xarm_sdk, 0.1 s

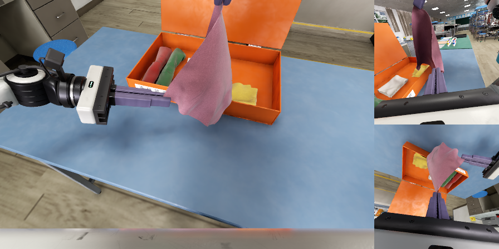R 460 -56 358, 65 4 -76, -3 100 2, 2. L 423 51 160, 11 -96 -25, -99 -11 0, 2. Base. Head 0 55. Camera 142 0 460, 57 0 -82, 0 -100 0
right.set_servo_cartesian([460.3, -56.0, 357.7, 178.4, 40.5, -179.3])
right.set_gripper_position(12)
left.set_servo_cartesian([423.3, 51.3, 159.9, -179.2, -75.4, -84.5])
left.set_gripper_position(12)
base.move(0.0, 0.0, 0.0)
head.move(0.0, 55.0)

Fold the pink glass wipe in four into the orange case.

right.set_servo_cartesian([464.0, -51.1, 355.2, 178.6, 36.5, -186.1])
right.set_gripper_position(0)
left.set_servo_cartesian([426.3, 68.1, 164.7, -179.6, -71.4, -84.2])
left.set_gripper_position(0)
base.move(0.0, -0.1, 0.0)
